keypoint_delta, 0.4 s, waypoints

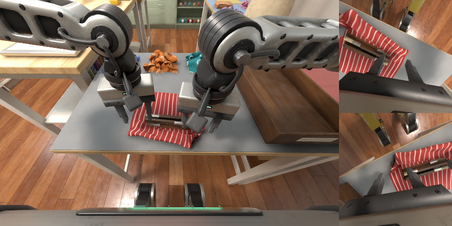R 76 280 170, 1 100 0, -98 1 22, 60. L -91 282 201, 0 100 -6, -99 -1 -17, 56. Base. Head 0 53. Camera 347, 0 80 61, 100 0 0

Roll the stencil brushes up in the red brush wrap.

R494502495501500503499500496 L498500486493501531504500497 B500500500
